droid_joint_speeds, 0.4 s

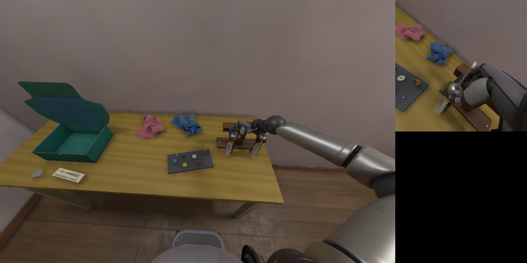R joints 109 63 58 101 -77 -31 26, 542 -158 195, -8 40 -91, 98 21 0, 15, tips 13 20 104, 12 58 105, 5 38 53, -9 36 47. Torso joints 843. Base. Camera 128 1 693, 65 3 -76, 5 -100 0

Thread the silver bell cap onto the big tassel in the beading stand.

[0.00, 0.00, 0.00, -0.01, 0.01, 0.00, -0.01, 0.73, -0.001, -0.022, 0.001, -0.002, 0.022, 0.001, 0.000, 0.000, 0.000, 0.000, -0.005, 0.000, 0.000, 0.000, 0.000, 0.000]
